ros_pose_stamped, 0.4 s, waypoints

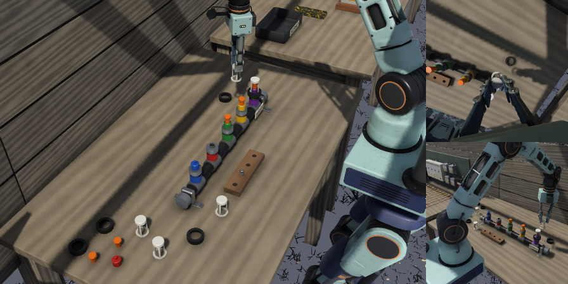R 555 -104 190, 1 0 -100, 71 -71 1, 28. Base. Camera -97 1059 1004, 41 -64 -65, -85 -53 -1
pose: {position: {x: 0.5553, y: -0.1036, z: 0.1895}, orientation: {x: 0.924, y: 0.382, z: 0.005, w: 0.005}}
gripper: {position: 0.0283}
base: {forward: 0.0000, left: 0.0000, turn_left: 0.000}

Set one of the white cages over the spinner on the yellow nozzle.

pose: {position: {x: 0.4868, y: -0.0179, z: 0.2126}, orientation: {x: 0.924, y: 0.382, z: 0.001, w: 0.001}}
gripper: {position: 0.0255}
base: {forward: -0.0002, left: -0.0001, turn_left: 0.000}
